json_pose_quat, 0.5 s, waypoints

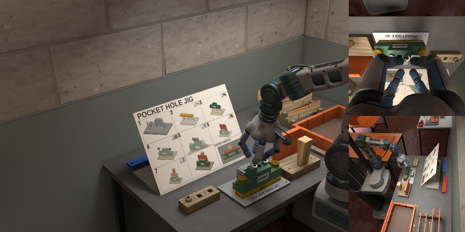R 368 196 154, 26 -4 -97, 76 62 18, 28, tips 0 -23 157, 24 0 157, 0 23 157, -22 0 157. Base. Camera -401 1237 926, 67 -60 -44, -68 -73 -4
{"arm": {"position": [0.368, 0.196, 0.154], "rotation": [0.125, 0.435, 0.891, 0.040], "gripper": 0.028, "thumb": [0.000, -0.023, 0.157], "index": [0.024, 0.000, 0.157], "middle": [0.000, 0.023, 0.157], "ring": [-0.022, 0.000, 0.157]}, "base": [0.000, 0.000, 0.000]}

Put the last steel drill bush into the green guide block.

{"arm": {"position": [0.368, 0.196, 0.155], "rotation": [0.124, 0.435, 0.891, 0.039], "gripper": 0.098, "thumb": [0.000, -0.066, 0.163], "index": [0.090, 0.000, 0.157], "middle": [0.000, 0.069, 0.163], "ring": [-0.090, 0.000, 0.157]}}
